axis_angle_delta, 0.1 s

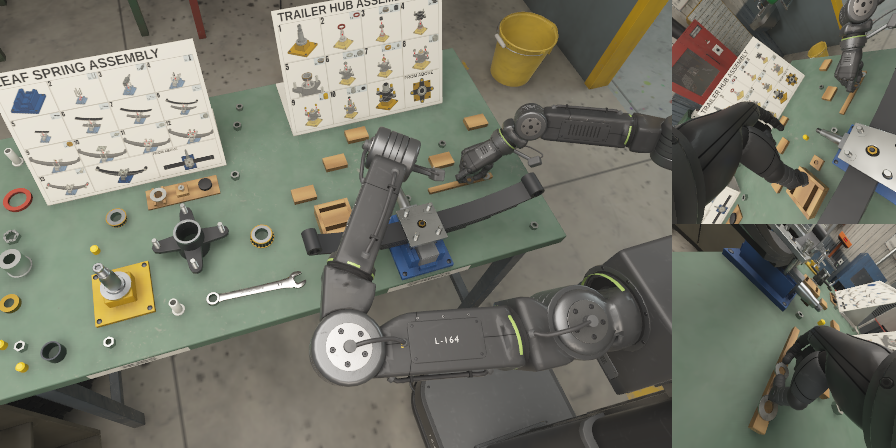R 513 52 8, 0 6 -100, 0 100 6, 9, tips 14 23 90, 15 53 92, 5 37 54, -8 34 49, -18 33 44. L 452 310 233, 0 0 -100, -90 43 0, 45, tips 13 0 104, 13 -79 106, 6 -37 62, -8 -34 55, -18 -33 50. Base. Camera -19 593 988, 45 -17 -88, -30 -95 3

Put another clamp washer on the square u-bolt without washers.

right position: 0.0 0.0 0.4; gripper: 0.0; thumb: 0.0 0.3 -0.2; index: 0.1 -0.6 -0.3; middle: 0.0 0.1 -0.2; ring: 0.0 0.1 -0.2; little: 0.0 0.1 -0.1
left position: 0.0 0.0 0.0; gripper: 4.5; thumb: 0.0 0.0 0.0; index: 0.0 0.0 0.0; middle: 0.0 0.0 -0.1; ring: 0.0 0.0 -0.1; little: 0.0 0.0 0.0
